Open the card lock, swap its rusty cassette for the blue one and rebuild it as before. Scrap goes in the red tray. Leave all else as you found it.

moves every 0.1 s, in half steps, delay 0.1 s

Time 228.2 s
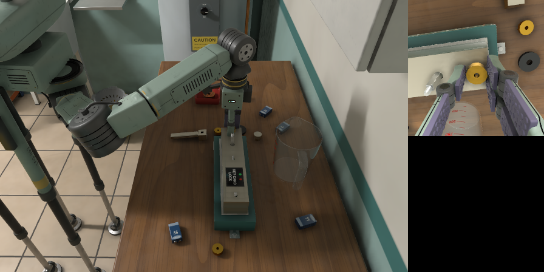C543 R514645415500600500516500599024e438611374

R500500500500594500500
R500500500500610500500
R500500500500612500500
R500500500500612500500
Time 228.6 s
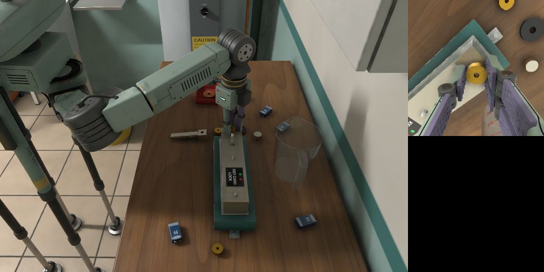C543 R514645415500600500574500568023e436607375

R500500500500614500500
R500500500500612500500e497488505
R502500499500614500500e501496502
R502500499500616500500e504504499
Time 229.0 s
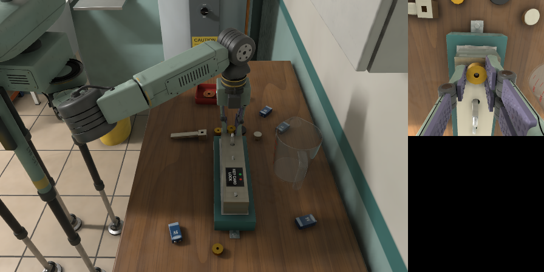C543 R514645415500600500600500490023e434602376

R502500499500612500500
R502500499500614500500e503502501
R501500497500614500500
R501500497500614500500e504508499
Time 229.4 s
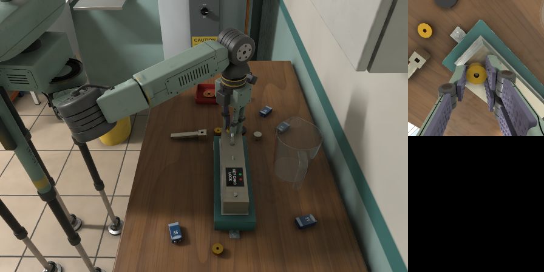C543 R514645415500600500560500420023e434602376

R501500497500614500500
R501500497500616500500e502502499
R499500498500616500500e502502499
R499500498500612500500e498496501
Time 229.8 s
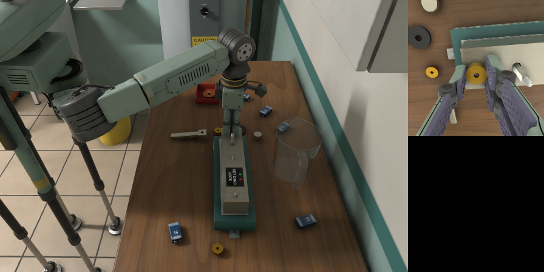C543 R514645415500600500481500402023e434602377

R499500498500614500500e500500500
R499500498500612500500e500500500
R499500498500612500500e501506497
R499500498502614499500
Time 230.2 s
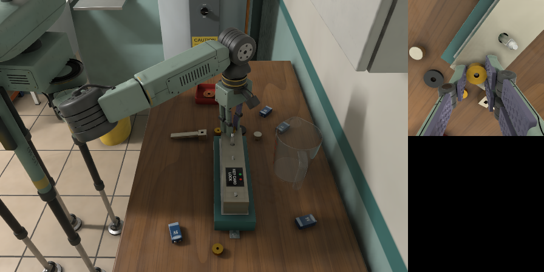C543 R514645415500600499414500448023e435602377

R497500499502614499500e499500498
R498500501500614500500e500498500
R501500502501612502500
R501500502500596500500
